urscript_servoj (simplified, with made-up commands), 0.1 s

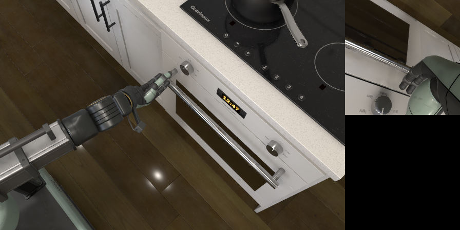R joints -83 84 61 75 -150 30 -18, 102 740 829, 1 100 7, -26 7 -96, 58, tips 15 10 125, 21 83 126, 4 83 125, -12 84 122. Torso joints 473. Camera 458 442 1634, -30 27 -92, 68 74 0
servoj([-1.4476, 1.4639, 0.061, 0.075, -2.6118, 0.5247, -0.3219])
rq_move(102)
set_thumb([0.015, 0.010, 0.125])
set_index([0.021, 0.083, 0.126])
set_middle([0.004, 0.083, 0.125])
set_ring([-0.012, 0.084, 0.122])
set_torso([0.473])

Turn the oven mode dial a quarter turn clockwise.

servoj([-1.4471, 1.4622, 0.063, 0.076, -2.6100, 0.5242, -0.3237])
rq_move(100)
set_thumb([0.015, 0.011, 0.125])
set_middle([0.004, 0.084, 0.125])
